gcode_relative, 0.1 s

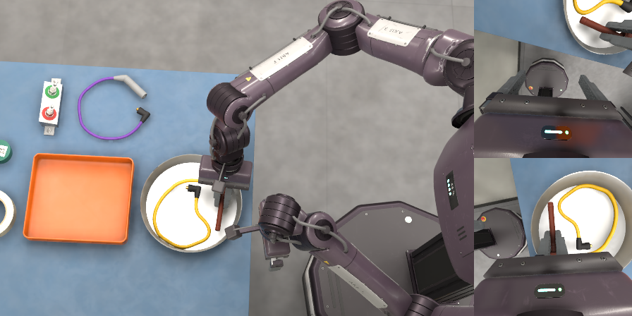R 531 -153 48, 10 41 -91, 97 -25 0, 10. L 442 -41 107, 0 0 -100, 0 -100 0, 110. Camera 612 253 1563, -8 -31 -95, -99 12 4

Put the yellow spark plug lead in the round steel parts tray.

T1 G91 G1 X0.1 Y-0.2 Z-0.6 A0.0 B0.0 C0.0 S0.1
